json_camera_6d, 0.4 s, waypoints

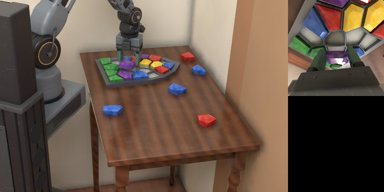R -58 -147 1914, -2 86 51, 96 16 -23, 60. Base. Camera 1680, 3 -86 -50
{"arm": {"position": [-0.058, -0.147, 1.914], "rotation": [0.282, -0.482, 0.830, 0.959, 0.161, -0.232], "gripper": 0.060}, "base": [0.000, 0.000, 0.000]}

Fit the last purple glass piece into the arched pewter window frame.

{"arm": {"position": [-0.059, -0.145, 1.916], "rotation": [0.281, -0.481, 0.830, 0.959, 0.161, -0.232], "gripper": 0.053}, "base": [0.000, 0.000, 0.000]}
